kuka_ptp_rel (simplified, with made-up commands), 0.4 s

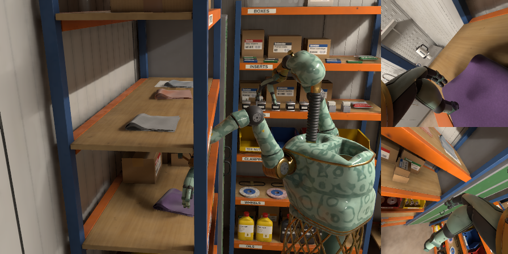R joints 162 -6 95 44 115 115 -124, 279 22 1462, 0 0 -100, 100 0 0, 81, tips 13 -10 103, 18 89 104, 3 90 105. L joints 170 17 -63 102 -43 -46 90, 163 541 1215, 4 3 -100, 59 -81 0, 47, tips 13 -9 104, 18 -69 105, 4 -69 105. Torso joints 836. Camera -743 1250 1856, 74 -59 -31, -62 -78 -1

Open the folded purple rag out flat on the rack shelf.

R: PTP_REL {A1 0.07, A2 -0.73, A3 -0.12, A4 -1.32, A5 -0.16, A6 0.22, A7 -0.66}
L: PTP_REL {A1 -4.36, A2 1.52, A3 0.56, A4 -2.18, A5 2.70, A6 -0.28, A7 -1.60}
L: GRIP(47.8)
SET_torso({t1 -1.2})
